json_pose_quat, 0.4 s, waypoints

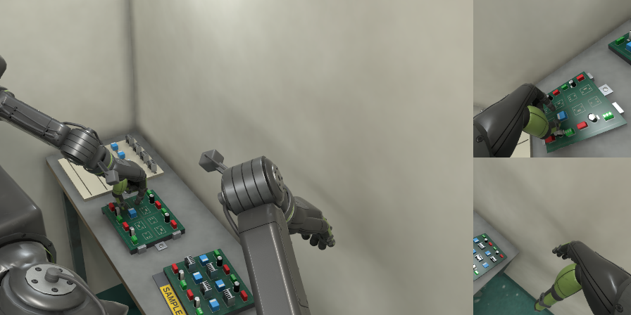R 411 -269 309, 0 0 -100, 100 0 0, 96, tips 15 -12 123, 21 106 124, 4 106 125, -13 107 122, -28 104 102. L 449 235 48, -1 0 -100, -100 6 1, 9, tips 15 -29 124, 15 -63 125, 7 -44 68, -10 -40 61, -21 -39 56. Base. Camera -88 -646 940, 57 57 -59, 73 -68 6
{"right": {"position": [0.411, -0.269, 0.309], "rotation": [0.001, -0.707, -0.707, 0.000], "gripper": 0.096, "thumb": [0.015, -0.012, 0.123], "index": [0.021, 0.106, 0.124], "middle": [0.004, 0.106, 0.125], "ring": [-0.013, 0.107, 0.122], "little": [-0.028, 0.104, 0.102]}, "left": {"position": [0.449, 0.235, 0.048], "rotation": [0.005, 0.684, -0.729, -0.003], "gripper": 0.009, "thumb": [0.015, -0.029, 0.124], "index": [0.015, -0.063, 0.125], "middle": [0.007, -0.044, 0.068], "ring": [-0.010, -0.040, 0.061], "little": [-0.021, -0.039, 0.056]}, "base": [0.000, 0.000, 0.000]}

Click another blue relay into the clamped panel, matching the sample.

{"left": {"position": [0.485, 0.317, 0.053], "rotation": [0.015, 0.833, -0.553, 0.016], "gripper": 0.010, "thumb": [0.015, -0.028, 0.124], "index": [0.015, -0.066, 0.125], "middle": [0.007, -0.043, 0.074], "ring": [-0.010, -0.041, 0.065], "little": [-0.021, -0.039, 0.059]}, "base": [0.000, 0.000, -0.001]}
